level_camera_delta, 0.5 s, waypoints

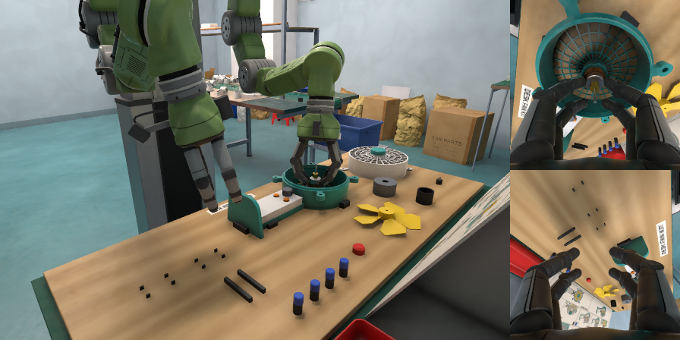R -56 209 447, 25 97 5, -21 0 98, 43, tips 18 -30 147, 18 29 146, -18 29 146, -18 -30 146. L 132 291 675, -5 98 -17, 95 0 -31, 25, tips 19 20 146, 18 -21 146, -18 -18 146, -18 19 145. Base. Camera 351, -1 37 93, 100 2 0

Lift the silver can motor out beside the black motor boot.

R500500500500500500501t500500500i500501500m500501500r500499500 L500496500500500500483t500491497i500514496m500511497r500489497 B500500500
